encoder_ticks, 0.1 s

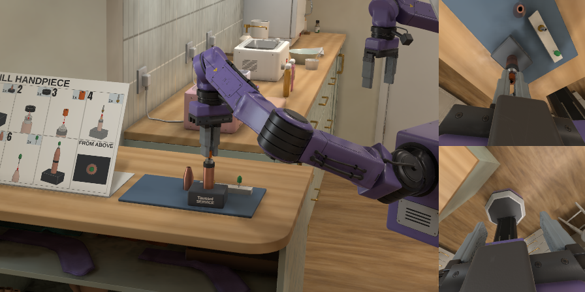R joints 155 36 63 96 96 128 -173, 397 -149 266, 0 0 -100, 0 -100 0, 94. L joints 143 63 52 89 -23 -127 50, 490 403 143, 0 0 -100, -28 -96 0, 12. Torso joints 605. Base. Camera -739 1568 676, 68 -67 -29, -69 -72 4
3813,2456,2767,3139,3135,3500,84,94,3675,2760,2645,3059,1788,598,2616,12,605,0,0,2048

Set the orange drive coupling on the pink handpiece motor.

3813,2455,2767,3138,3135,3500,84,94,3668,2766,2644,3067,1775,609,2611,7,605,0,0,2048
